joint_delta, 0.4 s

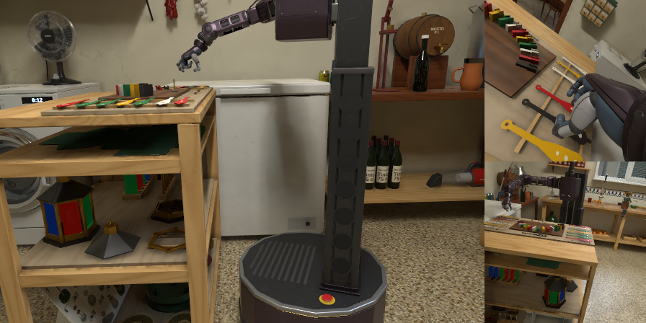R joints 92 57 -110 73 115 -37 -12, 589 -294 914, -6 17 -98, 94 34 0, 25, tips 13 14 90, 13 65 92, 5 37 62, -8 34 56, -18 33 50. Torso joints 654. Base. Camera -139 1135 944, 31 -91 -27, -95 -32 -2

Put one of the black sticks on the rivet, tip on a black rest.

R388465588326599463308501t500500500i499500500m500500500r500500500l500500499 B500500500
